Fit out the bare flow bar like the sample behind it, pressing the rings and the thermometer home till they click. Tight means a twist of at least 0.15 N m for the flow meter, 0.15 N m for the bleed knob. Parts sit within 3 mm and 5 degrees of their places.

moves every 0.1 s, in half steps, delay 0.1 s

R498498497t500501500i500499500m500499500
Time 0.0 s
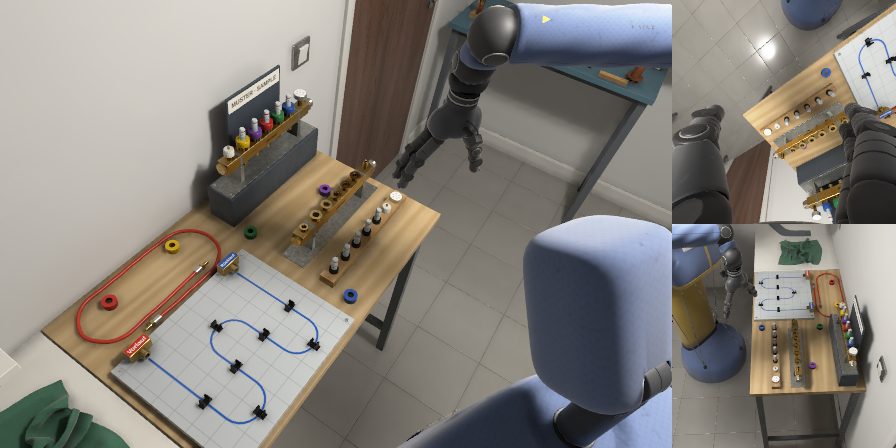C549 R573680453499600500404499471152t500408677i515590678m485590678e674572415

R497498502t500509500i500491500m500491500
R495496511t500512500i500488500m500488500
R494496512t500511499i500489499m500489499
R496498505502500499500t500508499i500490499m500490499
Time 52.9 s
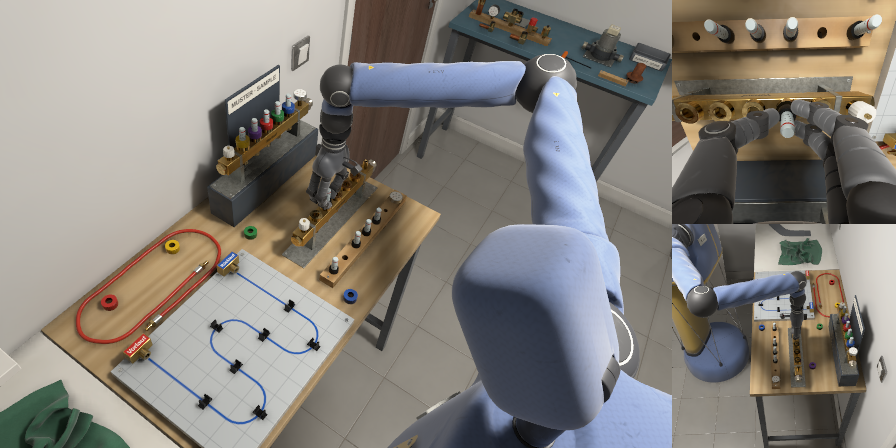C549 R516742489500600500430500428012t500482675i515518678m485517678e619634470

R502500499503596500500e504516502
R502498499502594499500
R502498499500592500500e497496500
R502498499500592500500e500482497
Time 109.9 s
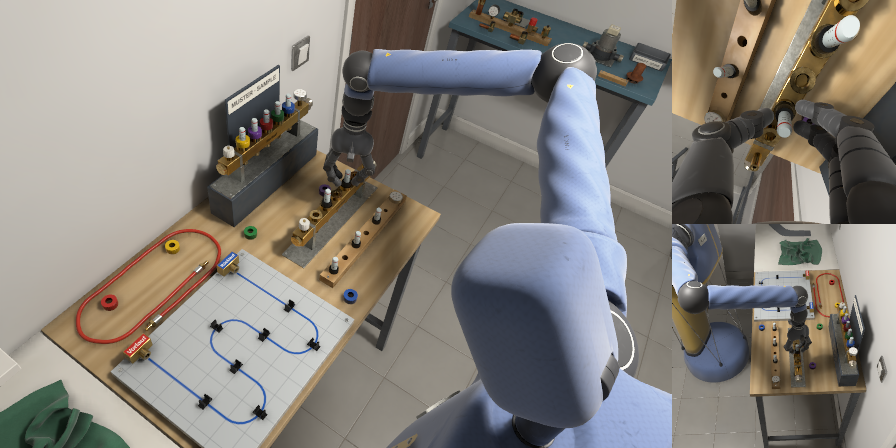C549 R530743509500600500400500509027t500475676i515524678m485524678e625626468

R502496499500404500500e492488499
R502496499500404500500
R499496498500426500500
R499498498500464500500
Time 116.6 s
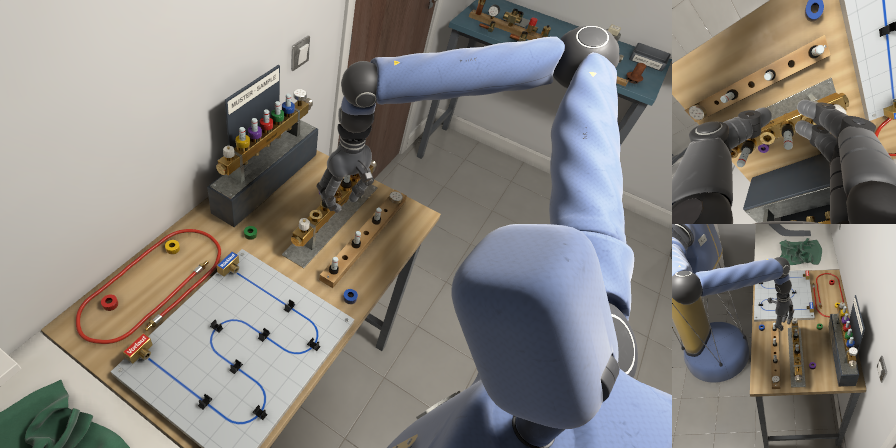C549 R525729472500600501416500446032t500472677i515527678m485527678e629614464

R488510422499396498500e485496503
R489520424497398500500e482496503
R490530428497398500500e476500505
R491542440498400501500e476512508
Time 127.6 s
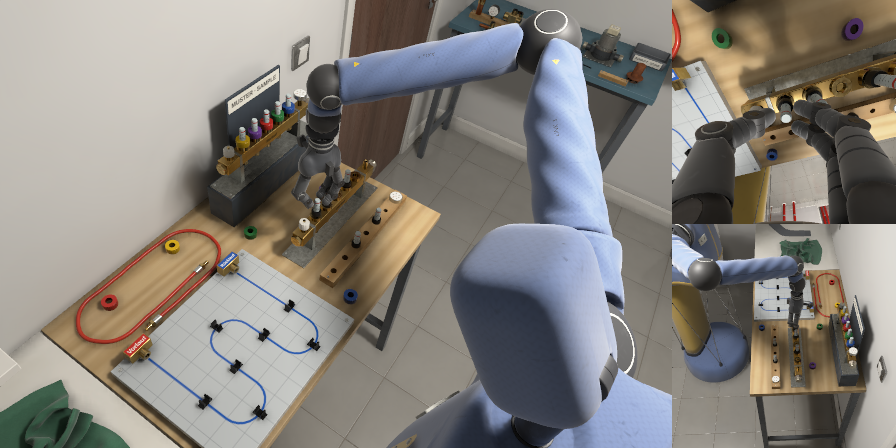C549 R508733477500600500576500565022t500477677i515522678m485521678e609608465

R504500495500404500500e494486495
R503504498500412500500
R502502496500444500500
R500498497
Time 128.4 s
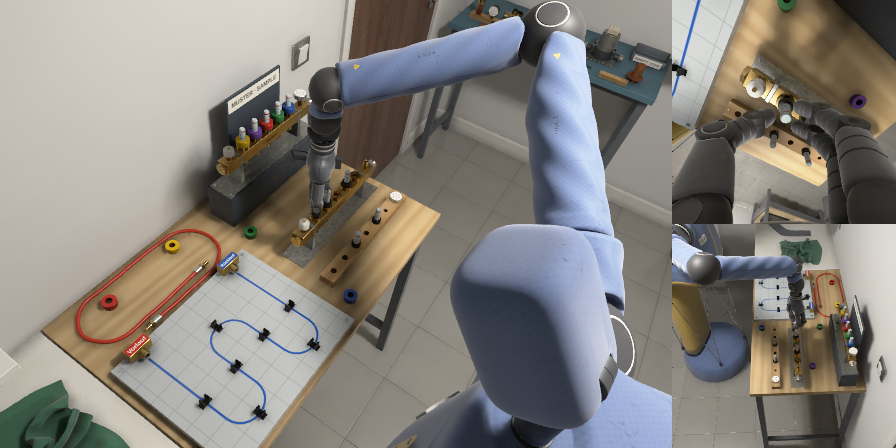C549 R509734477500600500508500600021t500477677i515522678m485521678e608604463

Rt500505500i500495500m500496500e508528511
R502500499500504500500t500505500i500494500m500496500
R500498497t500505500i500495500m500496500e502518506
R499496496500504500500t500505500i500494500m500496500
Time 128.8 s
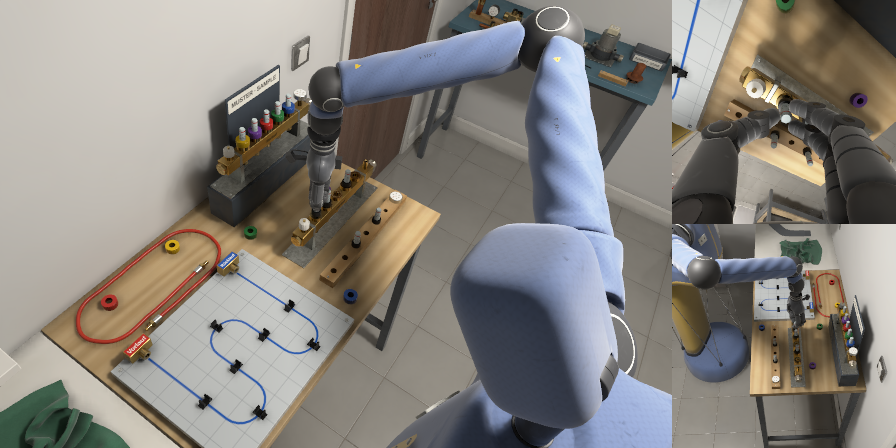C549 R509734477500600500510500600009t500484677i515515678m485516678e609607464

R499496496500504500500t500499500i500494500m500495500
R499496498500508500500i500499499m500495500
R499498498500514500500m500495500
R499498496500522500500m500495500
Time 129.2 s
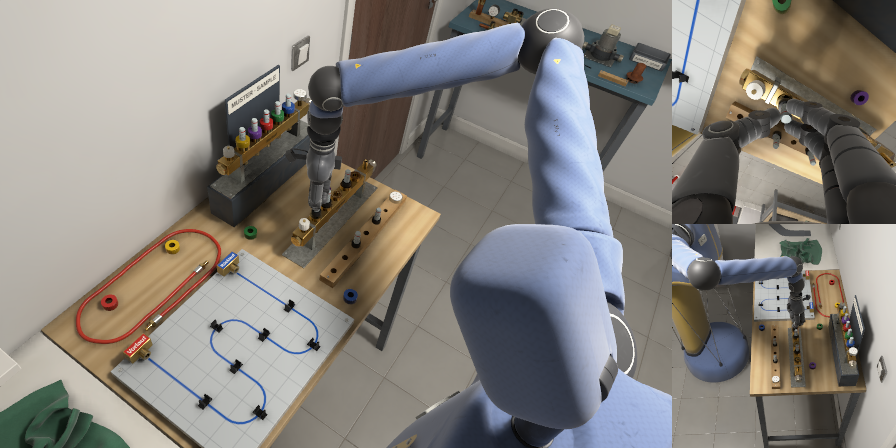C549 R509734477500600500515500599006t500483677i515512679m485512678e609608465

R499498496502544499500t500504499i500496499m500498499
R498498497502568499500t500507498i500494499m500496498
R495496496500586500500t500508497i500493498m500496497e500518507
R496496498500594500500t500508496i500493497m500494497
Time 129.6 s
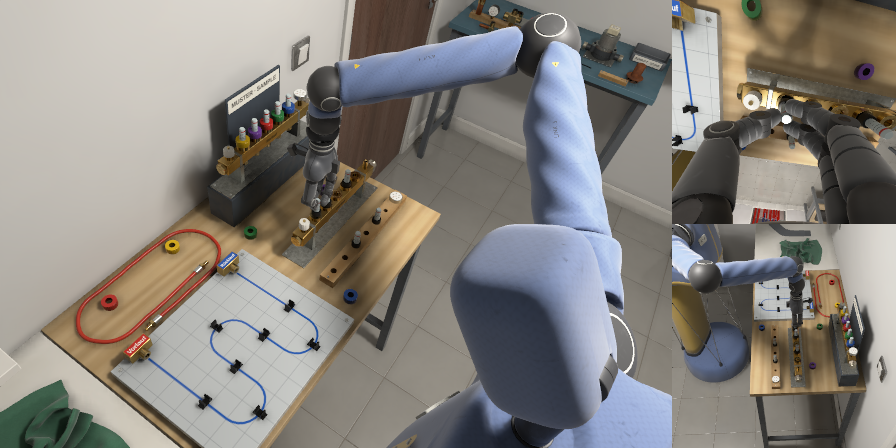C549 R508734477500600500552500586002t500485676i515510678m485510678e609611466

R496496498501596502500t500509496i500492497m500493497
R496496498501598502500t500511495i500491496m500492496e504518505
R496496498500596500500t500512495i500490496m500491496e493502500
R496496498502592499500
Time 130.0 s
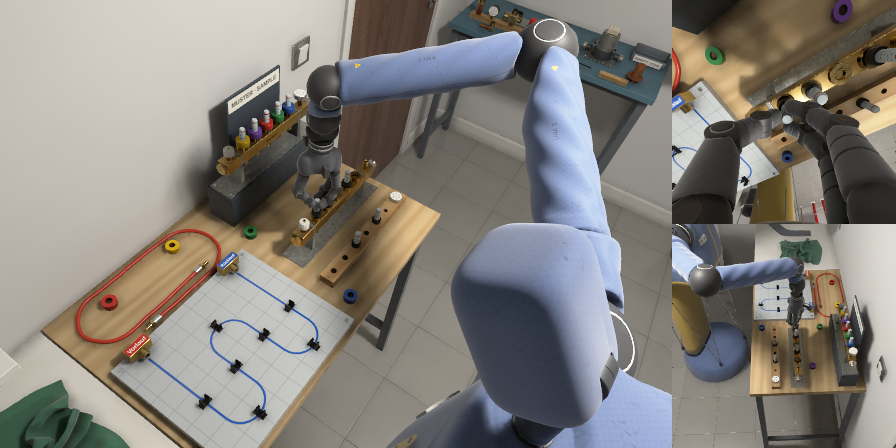C549 R508734477500600500596500529000t500487676i515510677m485509677e610614467

R497496500502592499500
R498496501500594500500e502520506
R498496501501596502500
R498496501501598502500
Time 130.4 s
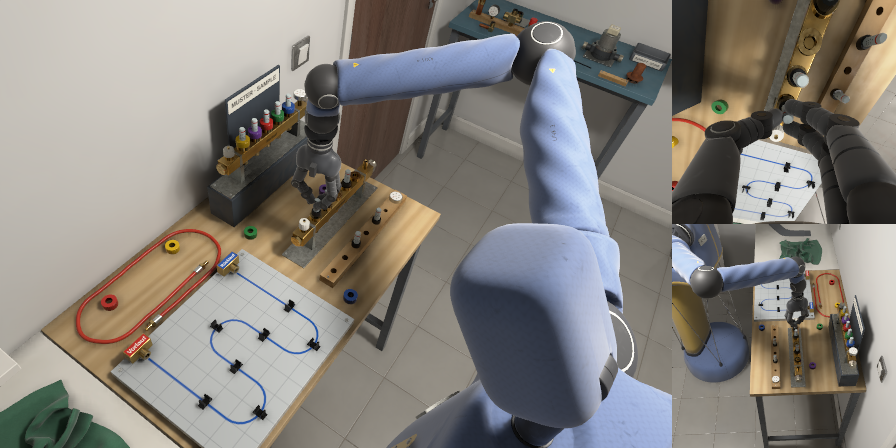C549 R508734478500600500592500460000t500488676i515510678m485509677e610616467

R498496501500598500500e502522506
R500496500500598500500
R499496498503598500500e505516504
R499496498503598500500
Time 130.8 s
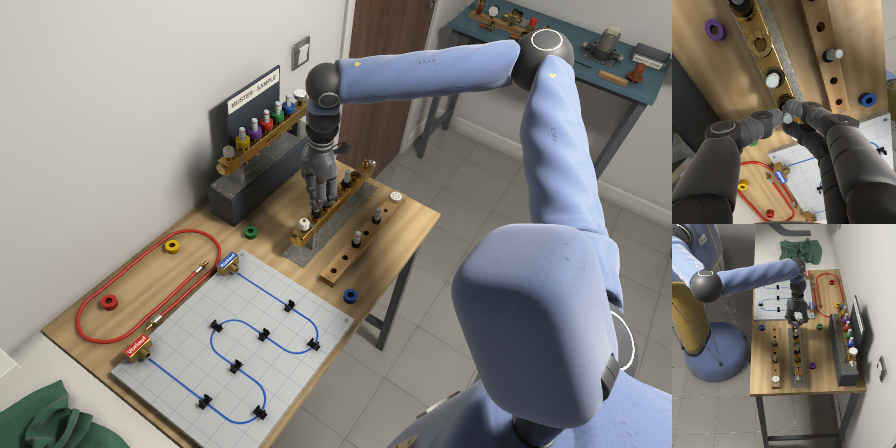C549 R508734478500600500549500413000t500488676i515510678m485509677e611620468

R499496498500598500500
R500496500500598500500e508516504
R499496498501598502500
R499496498503596500500
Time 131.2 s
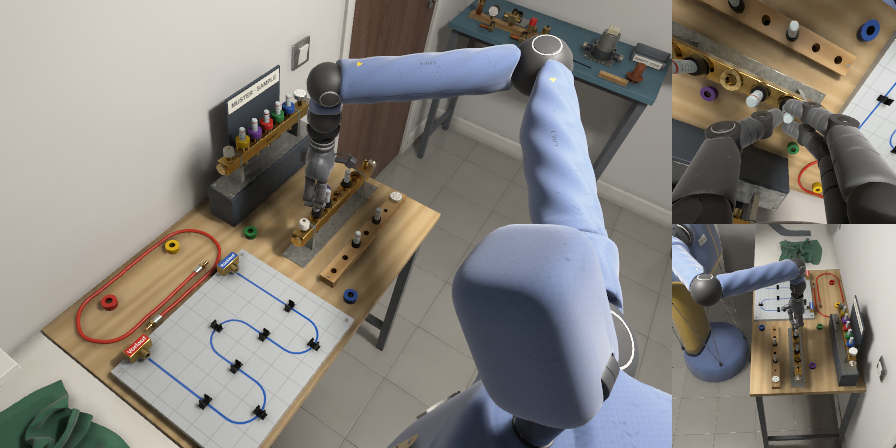C549 R509735479500600500469500405000t500488676i515510678m485508677e612623469

R499496498501594502500e507514503
R499496498501594502500
R498496497500594500500
R498496497500592500500
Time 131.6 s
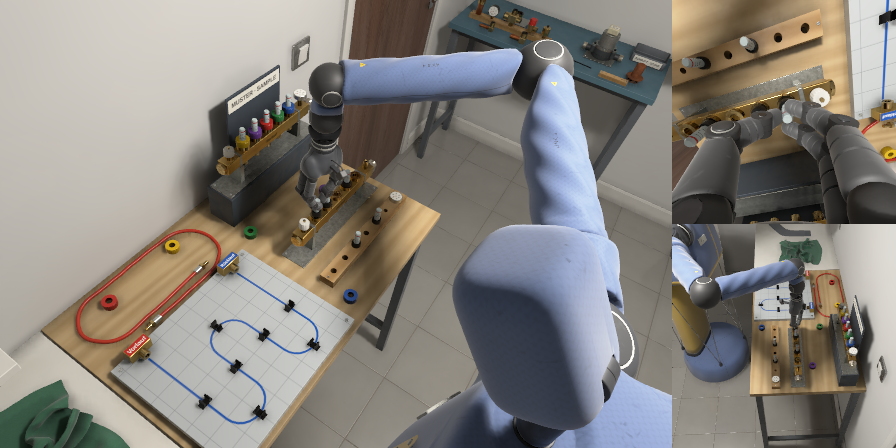C549 R510735478500600500414500449000t500487676i515510678m485507677e614626470

R498496497503590500500e501508502
R499496496503592500500e502494499
R499496496501592502500
R498496497500592500500e501510502
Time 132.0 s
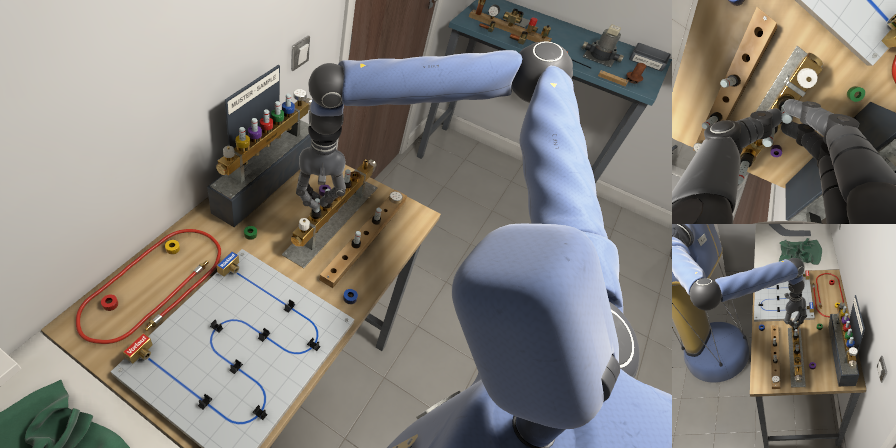C549 R510735478500600500401500515000t500487676i515509677m485507676e614627470

R498496497500592500500e498484497
R498496497502590499500e495482496
R498496497503590500500
R498496497503592500500e502514503
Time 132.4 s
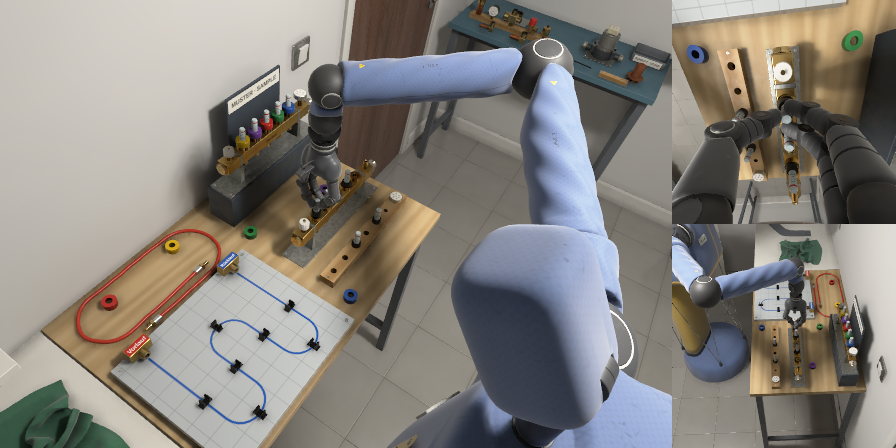C549 R509735477500600500433500574000t500487676i515509677m485507676e614625469

R498496497500570500500
R498496497500532500500
hold
hold
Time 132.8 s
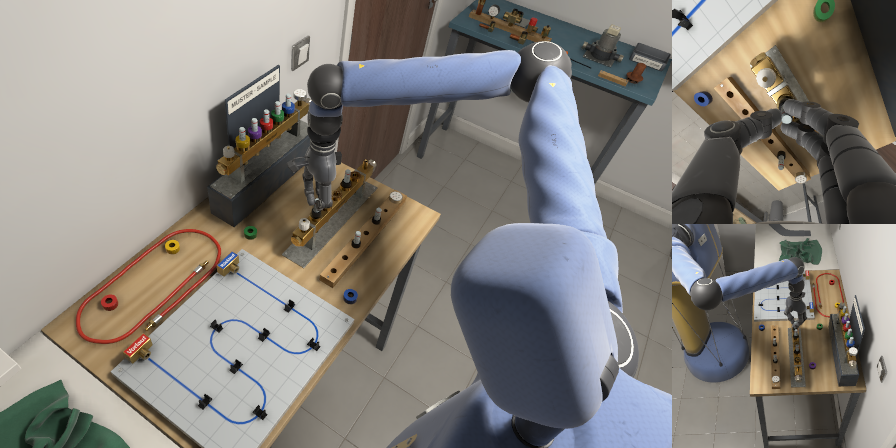C549 R509735477500600500468500595000t500487676i515509677m485507676e614627470

Re499492498
R498496497500494500500t500507497i500496498m500499499e495482496
R498496497500484500500t500499500i500504500m500506501e494476495
R499494498500472500500t500494501i500509501m500511502
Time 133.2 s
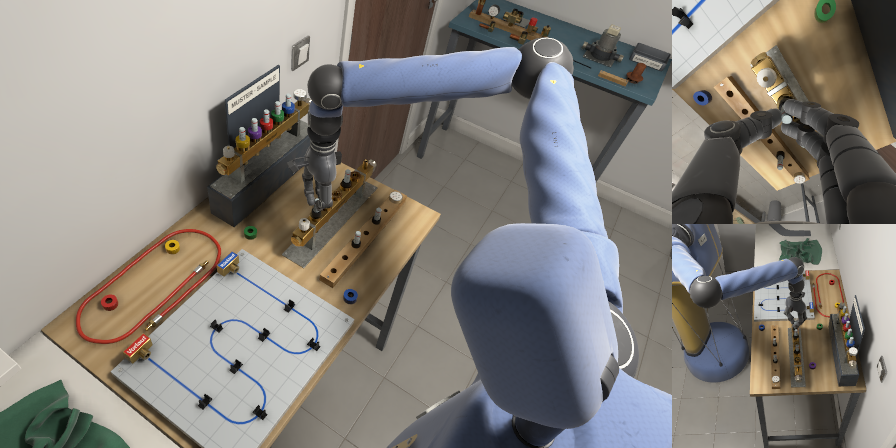C549 R509735477500600500465500594000t500487676i515510677m485507676e613625469

R499494498500446500500t500493501i500509501m500512502e498486497
R500496500500418500500t500493501i500509501m500511502
R503498500500406500500t500497500i500503500m500505500
R504498499500406500500t500500499m500501500e500490497
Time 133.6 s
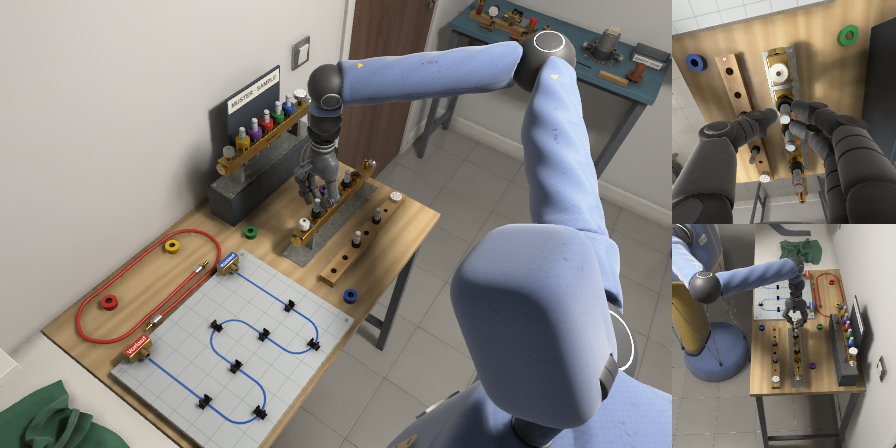C549 R509734477500600500426500567018t500479677i515519678m485520679e613621468

R502496499500406500500t500501500m500498500
R500494500500406500500t500501500i500499500e495486496
R500498500500406500500
R500496500500406500500e495486496
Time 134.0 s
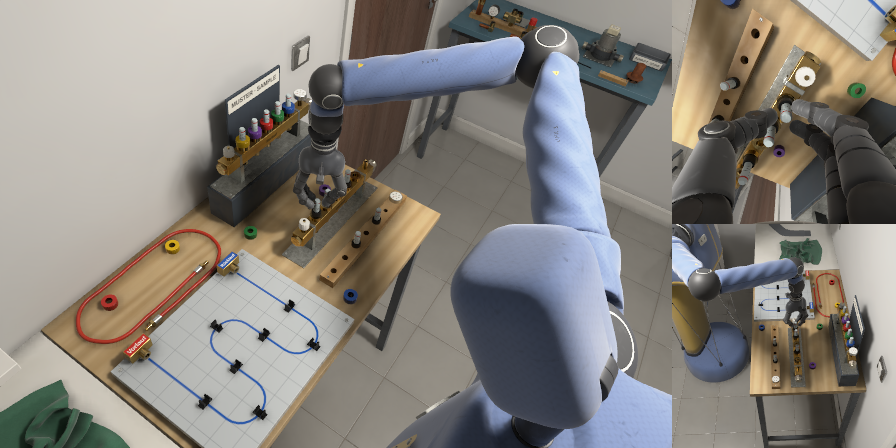C549 R510734478500600500400500503016t500480677i515519678m485519678e612618468

R500496500500406500500
R498496501500408500500
R497498500500412500500
R497496500500412500500
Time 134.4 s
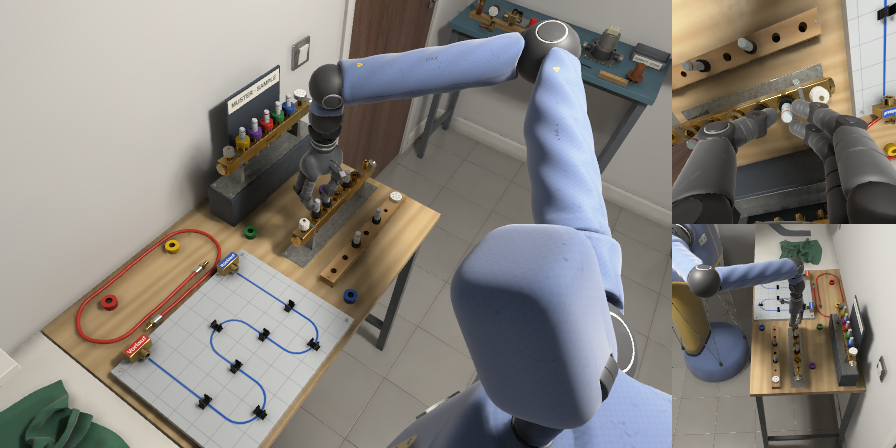C549 R509735478500600500422500437016t500480677i515519678m485518678e612615467

R497496500500408500500
R496496498500408500500
R498496497500406500500e489486495
R498496497500406500500
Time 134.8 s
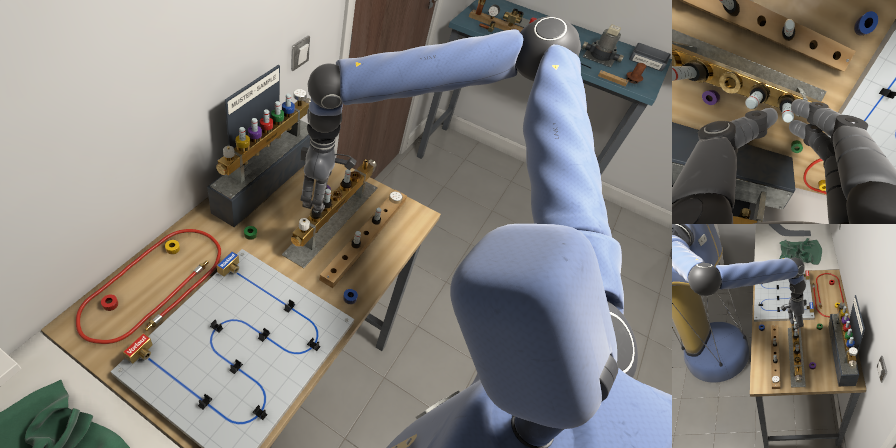C549 R509734479500600500480500402016t500480677i515519678m485518678e610613466

R496496498500406500500e489484495
R498498497500404500500
R496496495500402500500e488482494
R498498494500402500500
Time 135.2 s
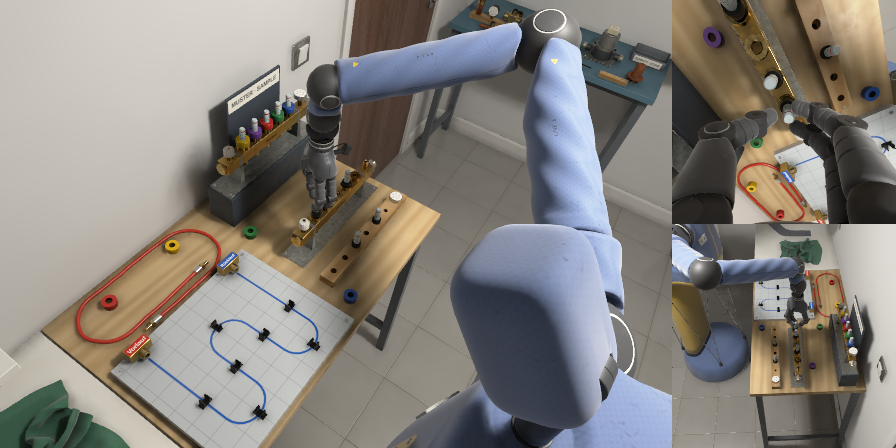C549 R508735479500600500550500413016t500480677i515519678m485518678e608608465

R496496495500400500500e488482494
R498496494500400500500
R500496493500402500500e488482494
R500496493500402500500
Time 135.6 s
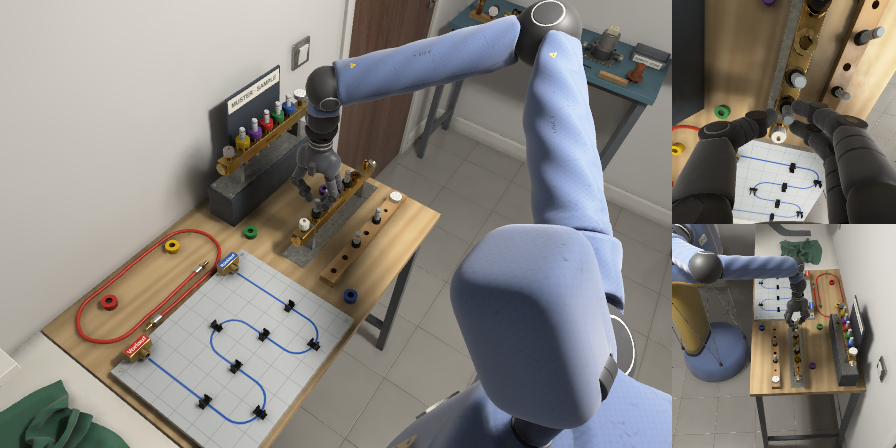C549 R508735478500600500596500471016t500480677i515519678m485518678e606603463

R500496493500400500500e489478491
R500498493500402500500
R501496494500402500500e489480491
R502496496498402501500
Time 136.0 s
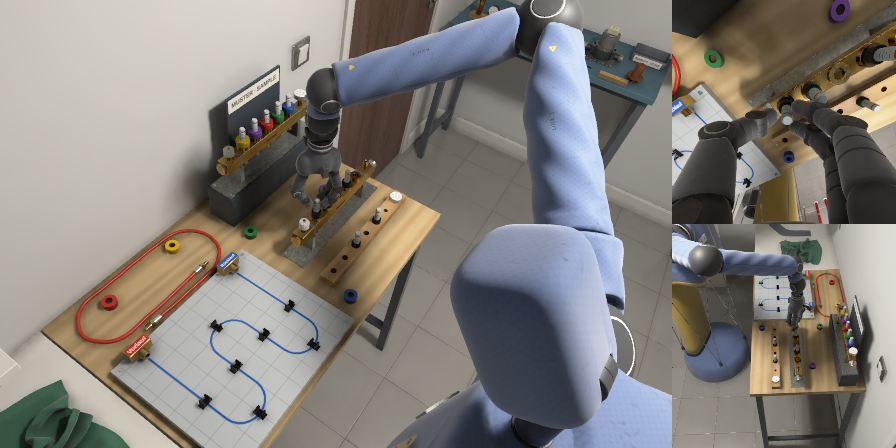C549 R507735477500600500590500544016t500480677i515519678m485518678e603598461

R502496496498402501500e487478489
R505496496500400500500
R504496495500400500500
R502496496500418500500
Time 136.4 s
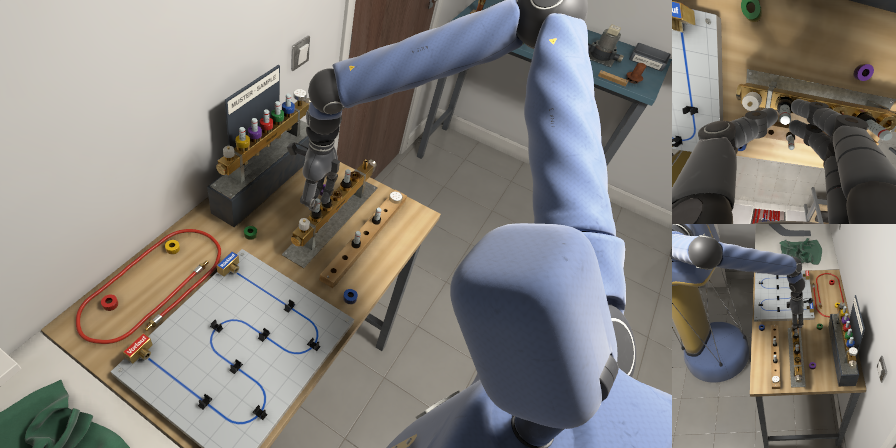C549 R508734477500600500536500593016t500480677i515519678m485518678e601592458

R500496497500456500500
R500498497500486500500
hold
hold
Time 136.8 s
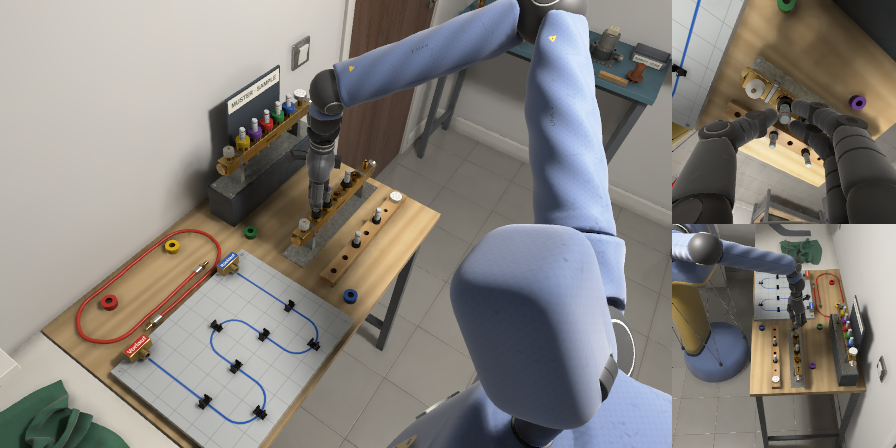C549 R508734477500600500507500600016t500480677i515519678m485518678e600590457

R499496496500502500500t500505500i500495500m500494500
R499496496500504500500e504518509
Rt500505500i500495500m500494500e509526513
R500498497500504500500t500500499i500494500m500494500e511528515
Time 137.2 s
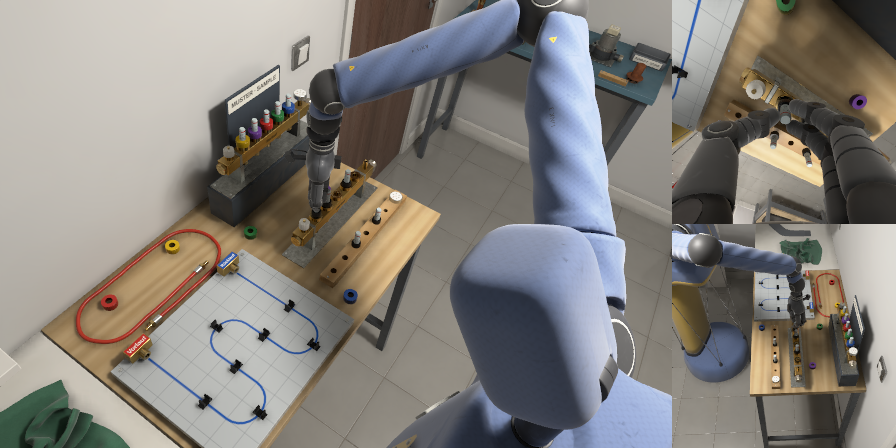C549 R508734477500600500509500600008t500484677i515515678m485514679e601591457

R500498497500506500500t500499500i500495500m500499500e509528513
R500498497502508499500i500494500e507526513
R499498496502512499500t500504499i500499499m500496498e504520509
R498496497500522500500t500508497i500497498m500493497
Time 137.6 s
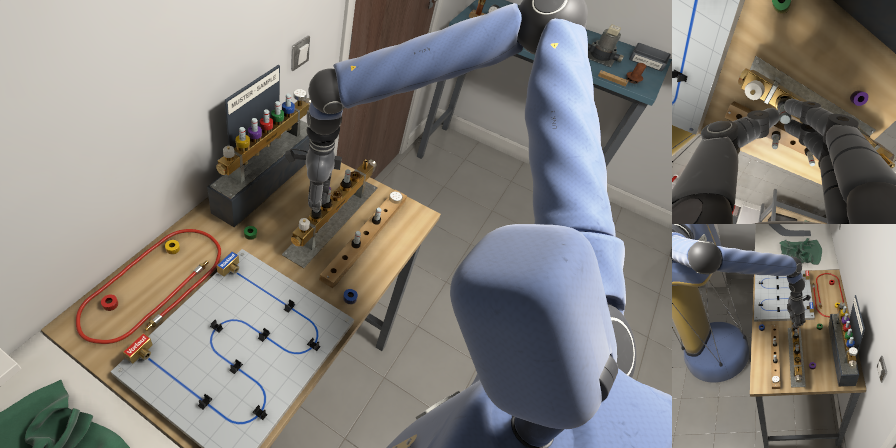C549 R508735477500600500513500599006t500482677i515510679m485512679e603595460

R498496497500544500500i500496497
R496496498500568500500t500508497i500495497m500492497
R497496500500586500500t500509497i500495498m500492497
R497496500503594500500t500511495i500494497m500490496e505524511
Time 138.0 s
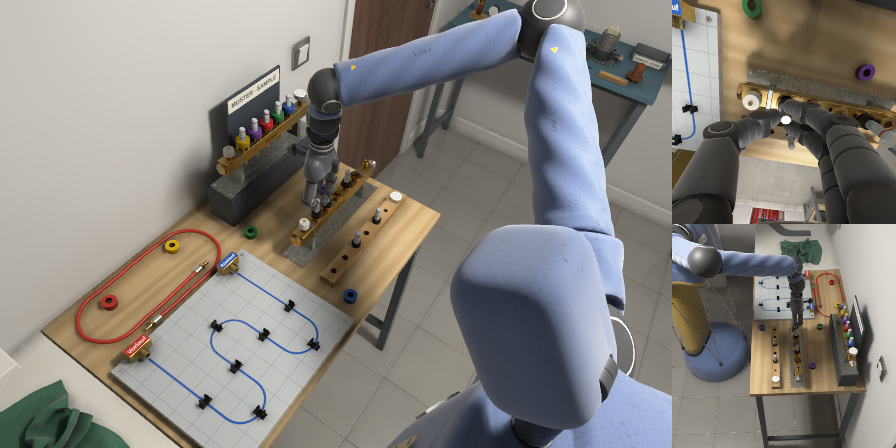C549 R508735477500600500551500586001t500485676i515508677m485510678e604599461

R497496500503598500500t500512495i500493497m500490496
R496496501500600500500
R497496502500600500500t500512495m500490496e505526511
R498496501503598500500i500492497
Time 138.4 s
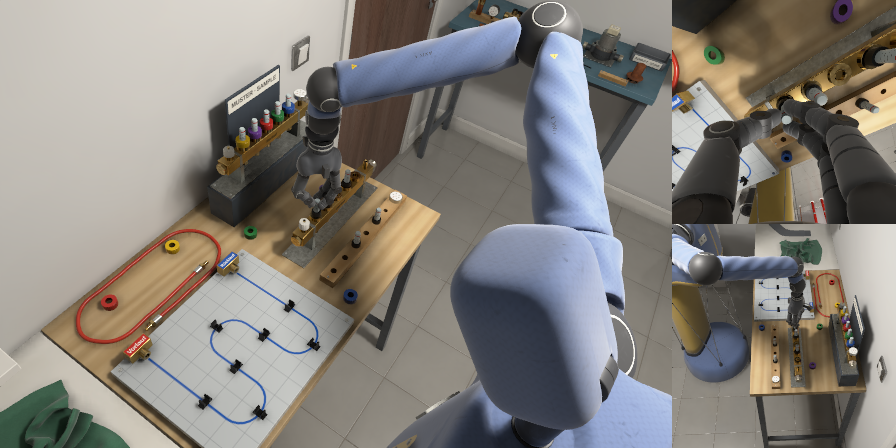C549 R508735477500600500593500538000t500486676i515508677m485509678e606604463

R498496501503598500500
R498496501500598500500e506524508
R501496502500600500500
R500496500502600499500
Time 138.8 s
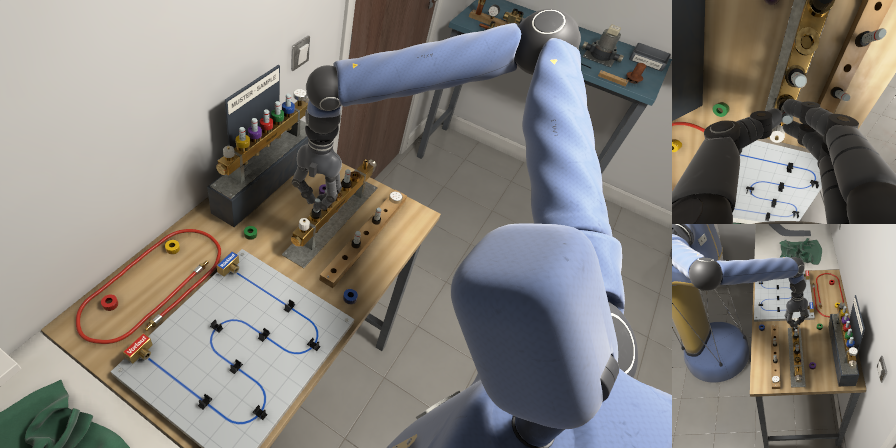C549 R508735478500600500590500457000t500487676i515508677m485510678e608609465

R500496500503598500500e507522507
R502496499503598500500
R502496499500598500500e506518505
R502496499500596500500
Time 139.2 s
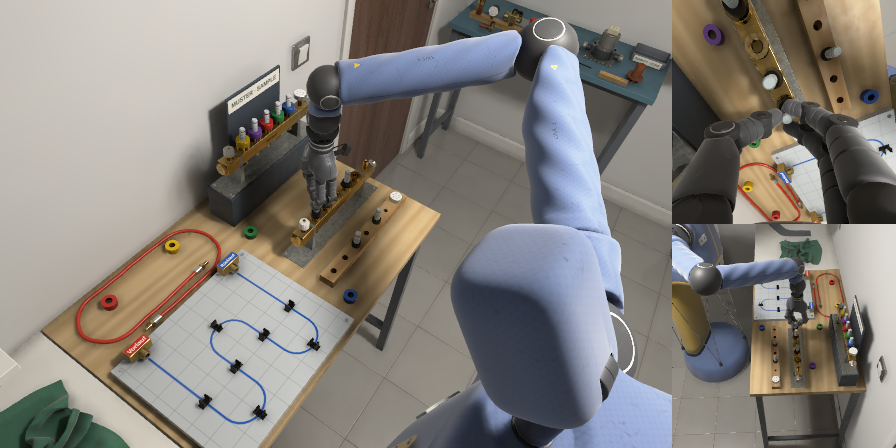C549 R508735478500600500536500407000t500487676i515508677m485509678e610613466

R500496497502594499500
R500496497503594500500e509520506
R500496497501594502500
R500496497500594500500
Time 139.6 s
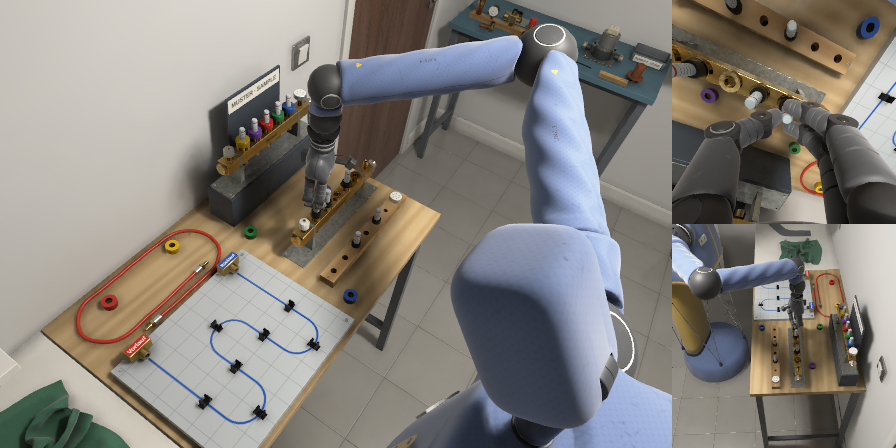C549 R509735478500600500467500406000t500487676i515508677m485509678e611617467

R499496496500594500500e504518505
R499496496502594499500
R499496496502594499500e501518504
R498496494501594502500
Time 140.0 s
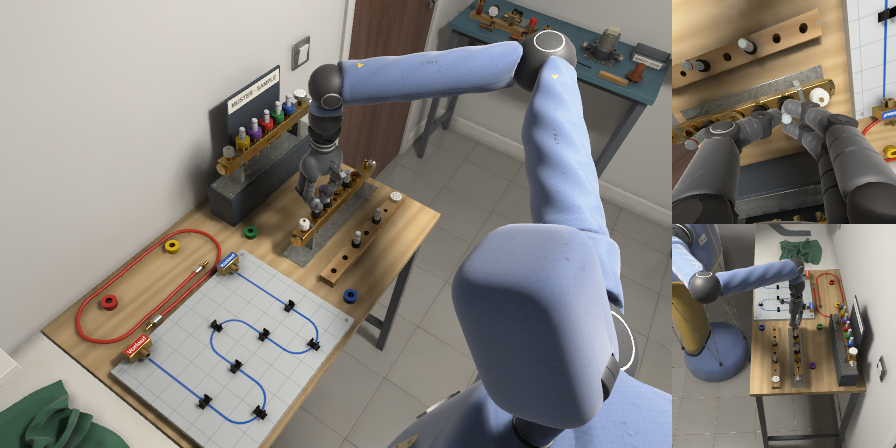C549 R510735478500600500413500451000t500487676i515508677m485509678e613621468

R498496494501594502500e505516504
R498496494500594500500
R496496495502594499500
R496496495502594499500e500514503
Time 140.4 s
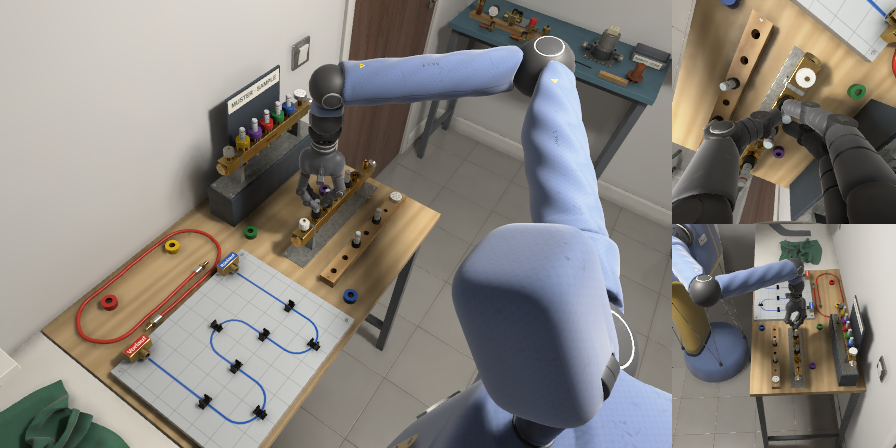C549 R510735477500600500402500520000t500486676i515508677m485509678e614624469

R496496495500594500500
R496496495501594502500e502516503
R495496496501594502500
R495496496500592500500e500510503
